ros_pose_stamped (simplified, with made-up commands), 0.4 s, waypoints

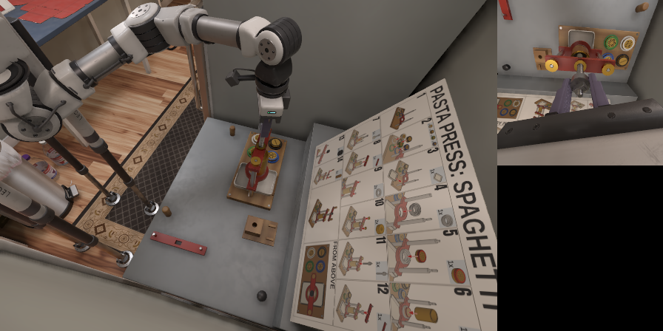R 788 161 308, 0 0 -100, -30 95 0, 29. Camera 834 -251 753, -10 54 -84, 96 27 6
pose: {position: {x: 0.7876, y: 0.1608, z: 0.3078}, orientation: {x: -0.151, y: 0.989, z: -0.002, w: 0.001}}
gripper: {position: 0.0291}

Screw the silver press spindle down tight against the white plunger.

pose: {position: {x: 0.7879, y: 0.1596, z: 0.3057}, orientation: {x: 0.310, y: 0.951, z: -0.002, w: 0.000}}
gripper: {position: 0.0182}
